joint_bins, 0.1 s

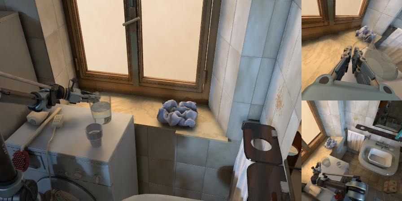R joints -9 1 127 -63 65 -104, 855 -109 88, 55 -73 -41, -79 -62 4, 10. Camera -267 -734 880, 81 22 -55, 25 -97 -1

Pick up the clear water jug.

128 128 128 128 128 128 0
